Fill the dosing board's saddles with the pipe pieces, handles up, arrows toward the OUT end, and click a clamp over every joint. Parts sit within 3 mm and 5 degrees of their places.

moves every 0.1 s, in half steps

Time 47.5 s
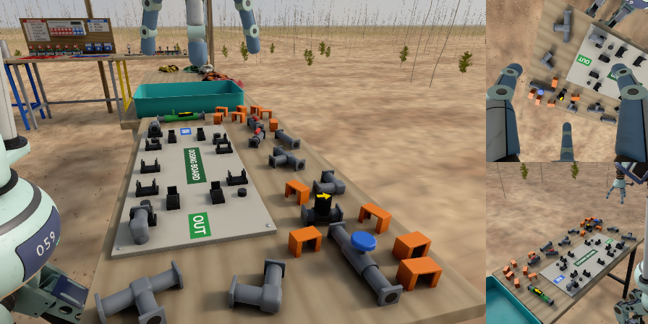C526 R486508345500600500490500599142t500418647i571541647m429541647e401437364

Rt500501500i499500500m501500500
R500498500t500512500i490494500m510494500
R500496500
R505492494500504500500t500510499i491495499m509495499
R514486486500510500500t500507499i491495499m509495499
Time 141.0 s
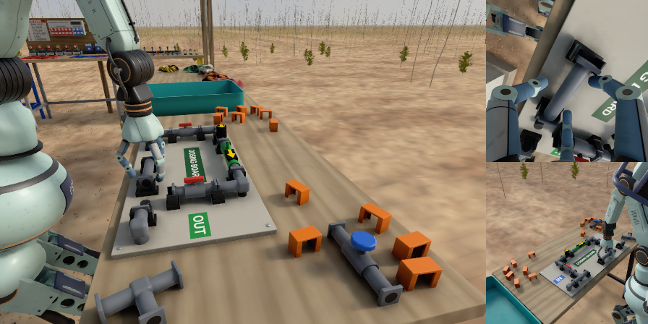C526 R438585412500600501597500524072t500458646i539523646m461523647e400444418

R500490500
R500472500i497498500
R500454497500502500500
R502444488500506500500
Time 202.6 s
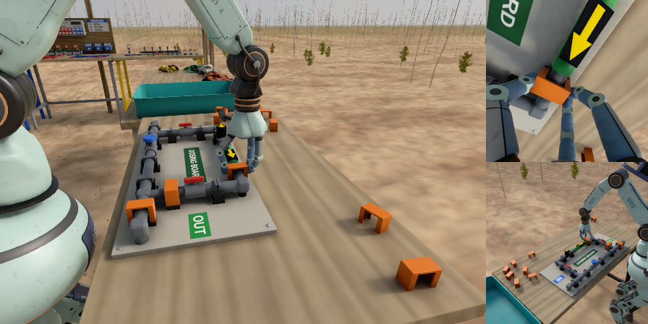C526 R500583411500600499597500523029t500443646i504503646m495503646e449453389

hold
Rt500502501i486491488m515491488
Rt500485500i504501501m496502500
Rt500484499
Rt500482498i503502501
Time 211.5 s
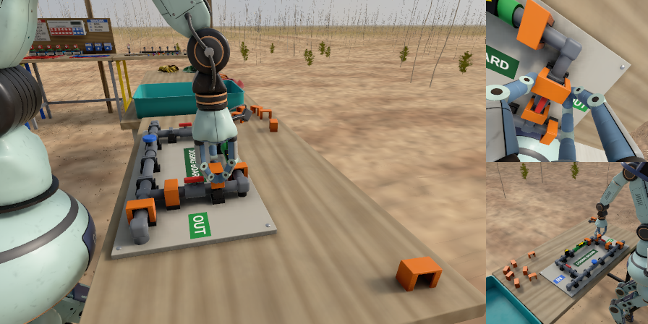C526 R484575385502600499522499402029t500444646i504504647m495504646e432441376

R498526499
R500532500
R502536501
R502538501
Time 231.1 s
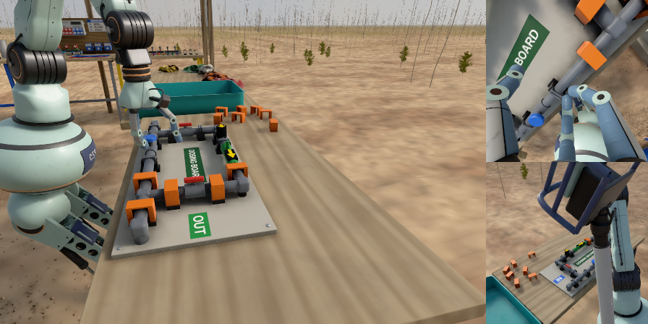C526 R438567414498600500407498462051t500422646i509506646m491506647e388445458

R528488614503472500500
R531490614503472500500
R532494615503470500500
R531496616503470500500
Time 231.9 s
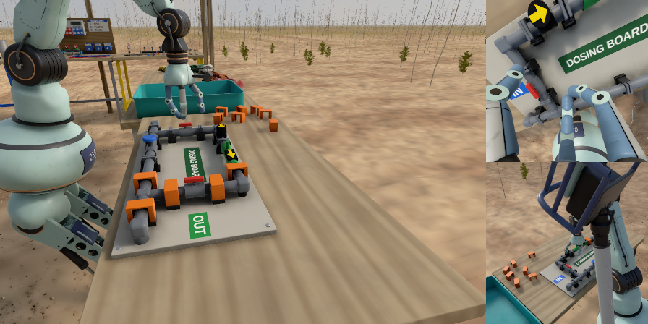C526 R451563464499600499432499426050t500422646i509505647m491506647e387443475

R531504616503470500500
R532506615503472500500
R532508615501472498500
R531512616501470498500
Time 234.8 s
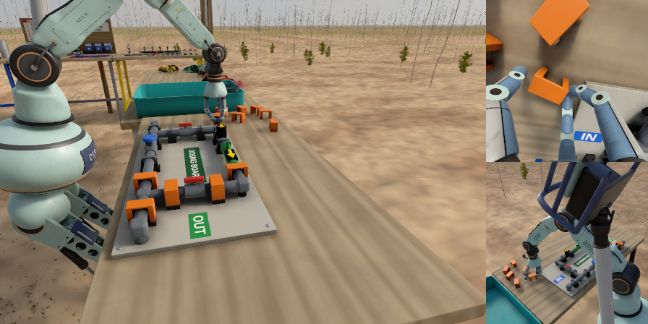C526 R470588535499600500488500401042t500431647i508504647m493505647e412469504

Rt500515500i496497500m505497500
Rt500510500i496498500
R500496500t500505500i497499499m503498498
R500490500t500521499i480489486m520488485
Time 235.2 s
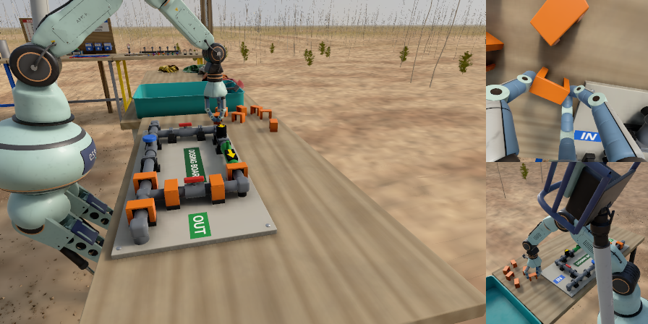C526 R470588535499600500488500401034t500440646i507504648m494504648e412469504

R498472496t500537494i466480466m535479465
R493450489500498500500t500548487i459476449m542476448
R481426469500494500500i460477451m541476450
R471414447500490500500t500547487i459476451m542476450
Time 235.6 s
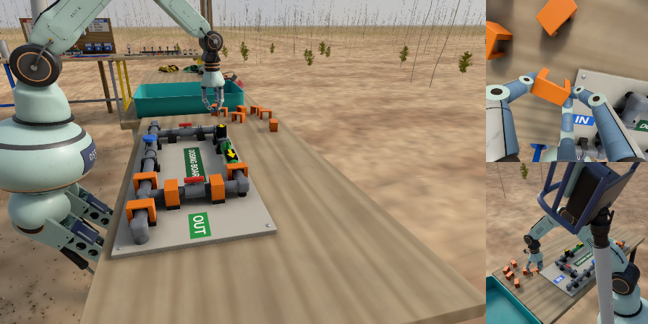C526 R469578532500600500490500401030t500443646i505504646m496504647e407462501

R456420422500486500500
R447434404499484502500
R442452395499482502500
R438466389500482503500
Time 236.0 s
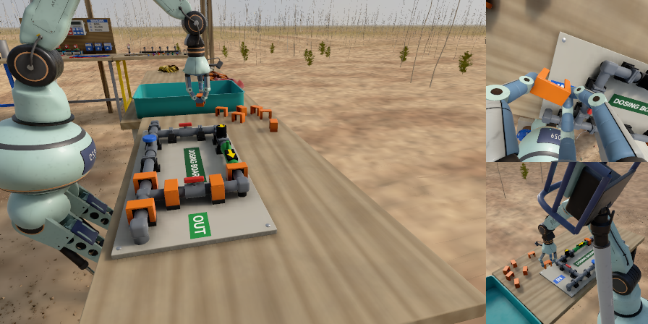C526 R456562509500600500503500400029t500444646i505504646m496504647e392447489

R437482385500480503500
R435496384499480502500
R437512388499480502500
R444524399499482502500
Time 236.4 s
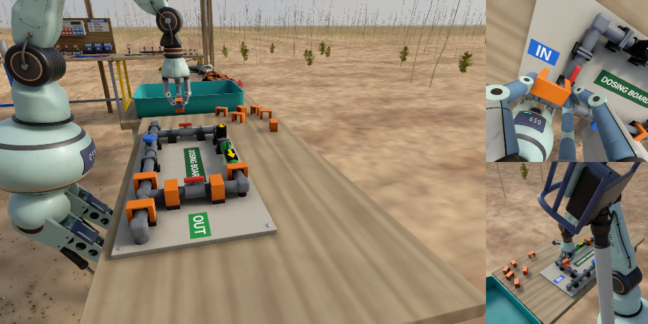C526 R442562485500600501518501402029t500444646i505504646m496504647e380440480

R460538423497486500500
R476546454498492499500
R488540480
R496528492
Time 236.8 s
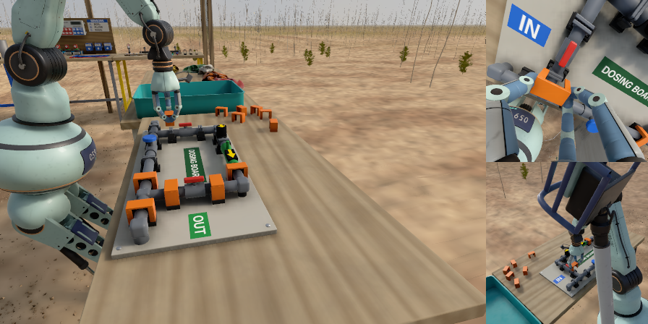C526 R437571476500600501523501403029t500444646i505504646m496504647e381440478

R500514497499500502500
R500504500
hold
hold
hold
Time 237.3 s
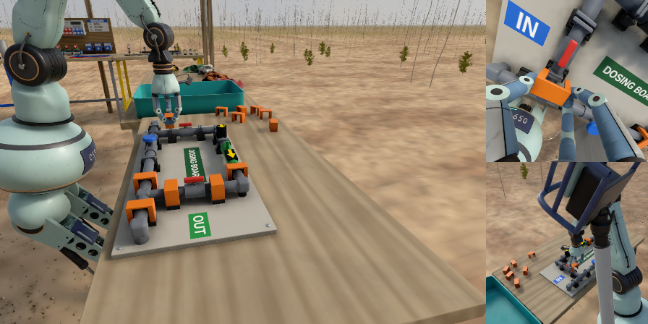C526 R437572476499600500523501403029t500444646i505504646m496504647e383441478

R502508501
R502514504498500499500
R502518504
R500520503
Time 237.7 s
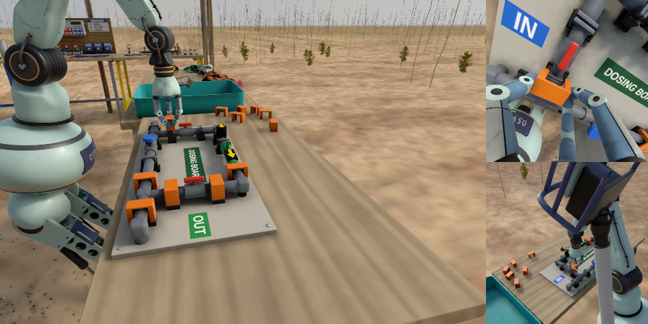C526 R437574477500600500523500403029t500444646i505504647m496504647e385442478

R500522500
R500526500
R500532500
R500536500
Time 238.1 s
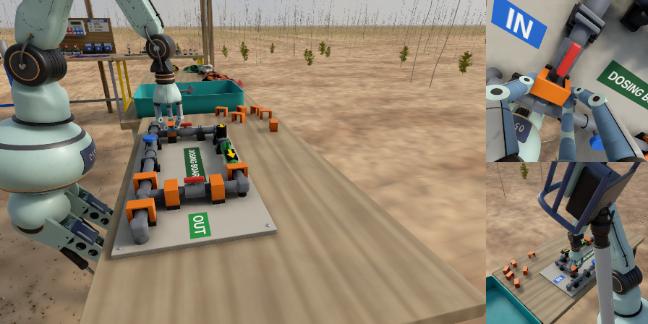C526 R437580477500600500523500403029t500444646i505504647m496504647e389444478

R500538500
R500536500
R500534500
R500534500i460475452
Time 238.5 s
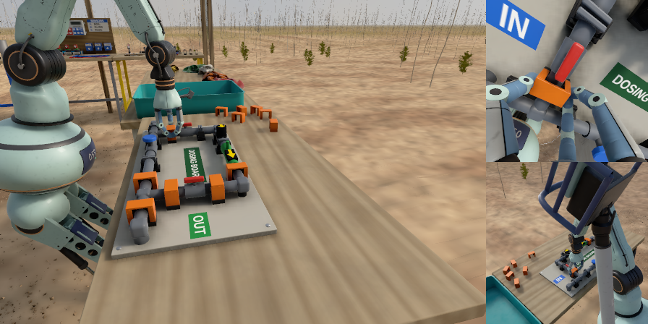C526 R437583477500600501523501403029t500444645i504504646m496504647e393446478

R500522500
R500508500
R500506500
hold
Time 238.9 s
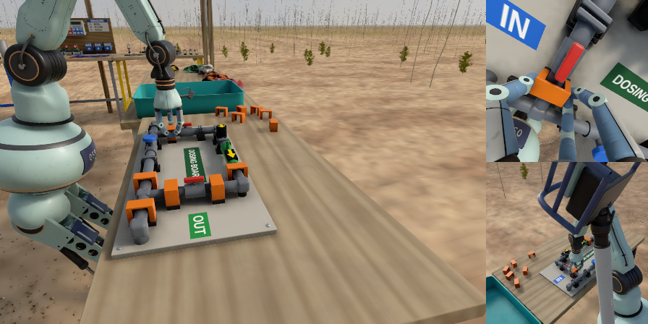C526 R437583477500600501523501403029t500444645i504504646m496504647e392446478

hold
Rt500501502i487491490m515489488
Rt500485500i504501500m496501500
Rt500483499i504501500m496501500
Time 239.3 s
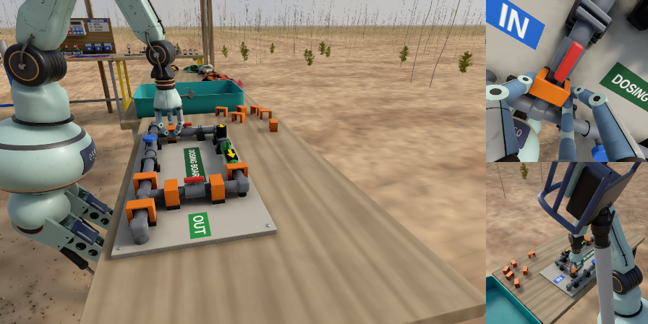C526 R437583477500600501523501403031t500442646i505504646m495504647e392446478

Rt500481497
Rt500489499
Rt500494501i502499501m498499500
Rt500497501i502498501m497498500
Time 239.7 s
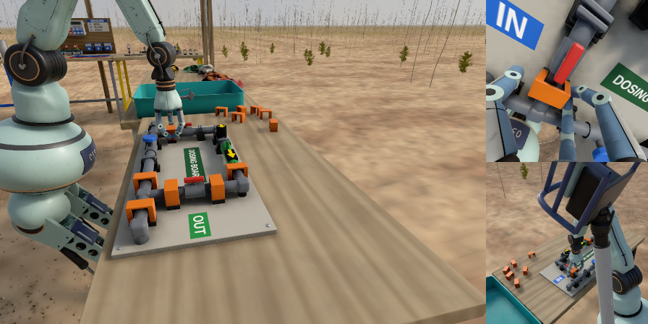C526 R437584477500600500523500403049t500422644i508506646m492506647e393446478

Rt500499501i503497501m496497500
Ri502496500
Rm498497500
Rm499497500
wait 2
R501498498
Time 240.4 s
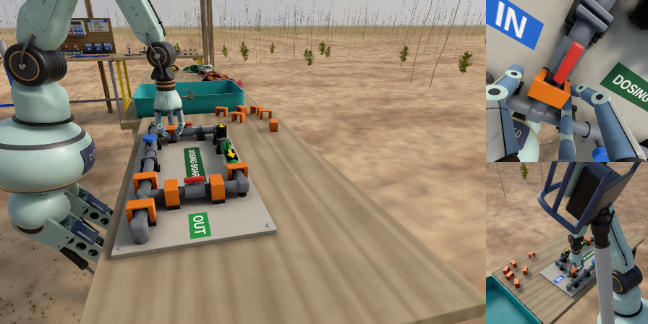C526 R437584476500600500523500403051t500420646i509505647m490505647e393446478

R501492496
R500474497
R500456500i497503499m503503500
R504448508500498500500i495505498m506504499
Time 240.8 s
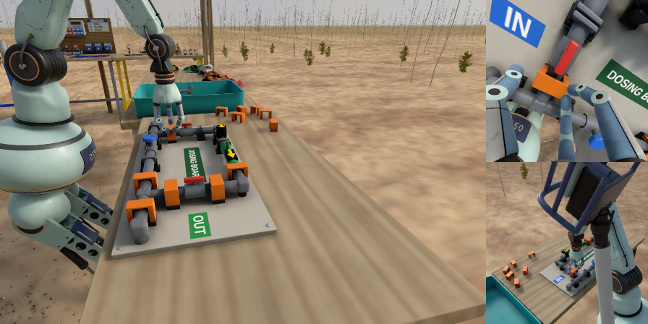C526 R438579476500600500523500403052t500420646i510504647m490504647e388444478

R509446520500494500500i494505498
R523452545500484500500i499501500m501500500
R534460569500476500500t500501501i501498501m499498500
R543468590499470502500m499498500
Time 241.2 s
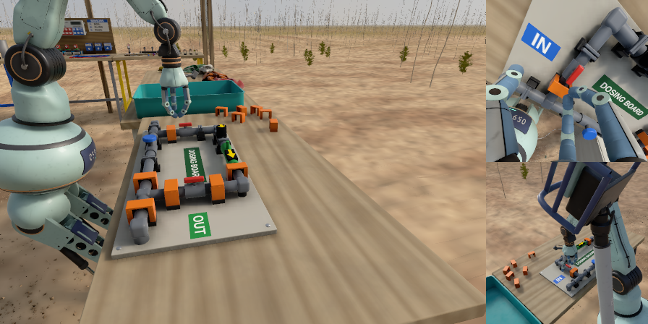C526 R443567488500600499536499407050t500421646i508506647m492506647e383441480

R548476599500466500500i501498500
R548484602502466501500
R550490603502466501500
R551494605503466500500
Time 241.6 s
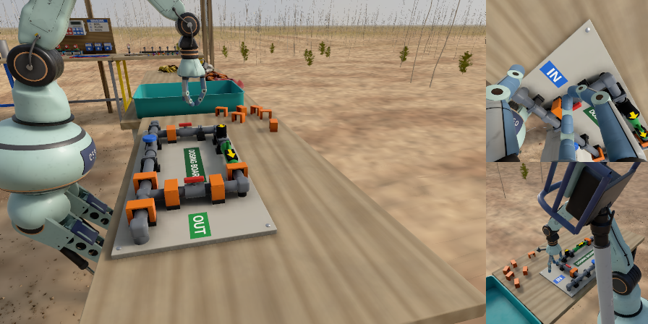C526 R454564510499600499559499419049t500421647i508505647m492505647e389445487

R550496603503464500500
R548500602501464498500
R550502603501466498500
R550506603503466500500
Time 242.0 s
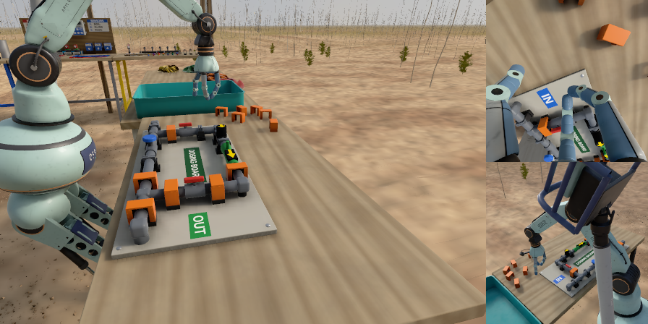C526 R465564533500600499578500438049t500421647i508505647m492505647e398454497

R548510602503466500500
R548516602501466498500
R549520600501466498500
R547530596501468498500
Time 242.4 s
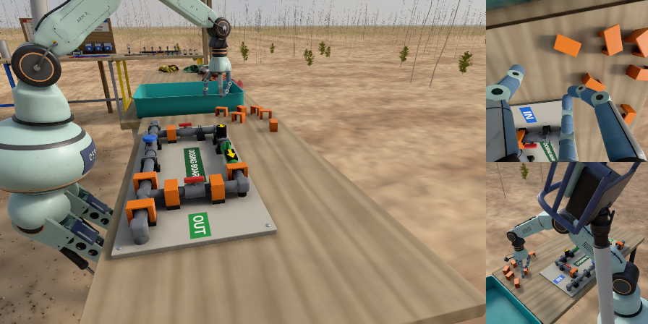C526 R475568555499600499592500460049t500421647i508505647m492505647e408468510

R541536586501472498500
R527542561503478500500
R518542535503486500500
R508534515
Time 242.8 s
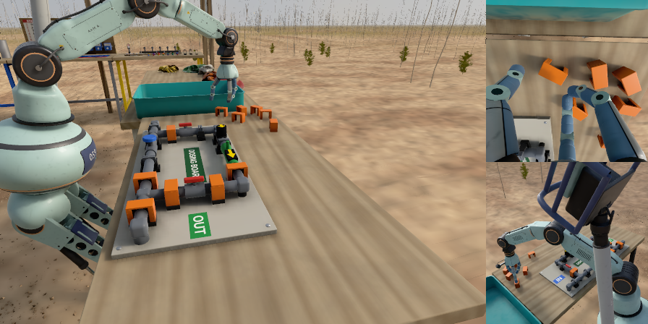C526 R481577566499600500596501473049t500421647i508505647m492505647e414483519

R502524504
R500512500
R501506498
hold
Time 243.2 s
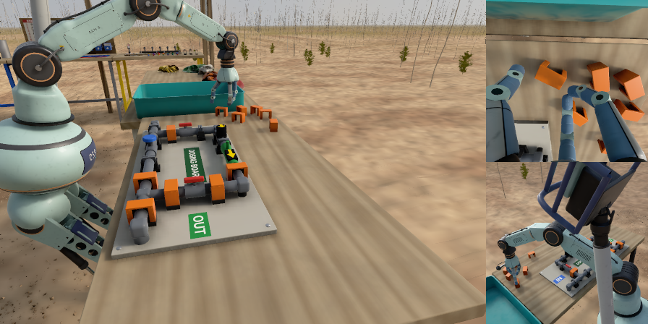C526 R481579566500600500596501473049t500421647i508505647m492505647e415485519

R500502500
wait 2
R500508500
R500518500
R500528500
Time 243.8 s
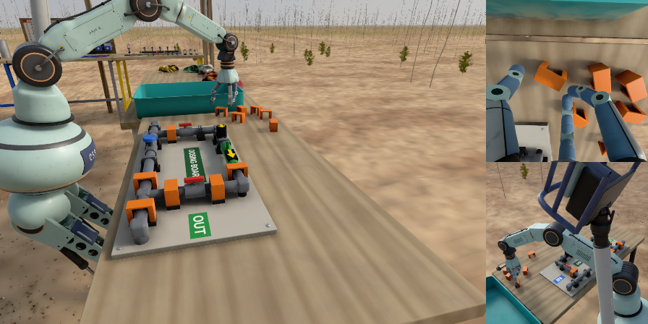C526 R481581567500600500596501473049t500421647i508505647m492505647e415486520

R499532502
R496528502498498499500
R493522502
R496512502500500500500
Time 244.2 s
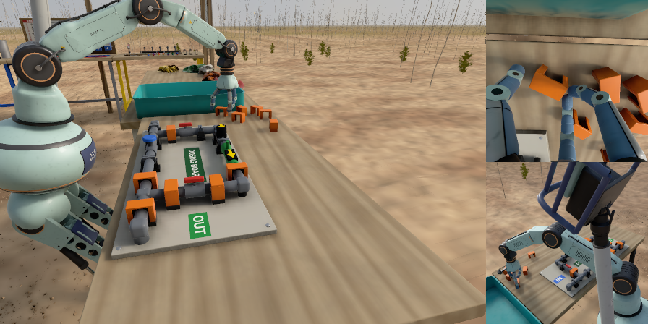C526 R480587567500600500597500474049t500421647i508505647m492505647e416488521

hold
R500500500
hold
Rt500509501i496498500m504497500
Rt500516500
